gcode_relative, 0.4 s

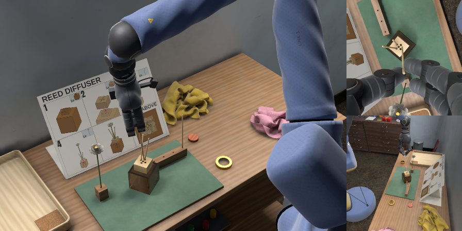R 578 -458 318, -5 -15 -99, -43 89 -12, 0, tips 0 -9 175, 15 8 176, -15 18 178. Base. Camera 203 582 1263, 19 -75 -64, -97 -24 0

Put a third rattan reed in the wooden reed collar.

G91 G1 X-0.3 Y-6.9 Z-19.2 A0.0 B0.0 C0.0 S0.3
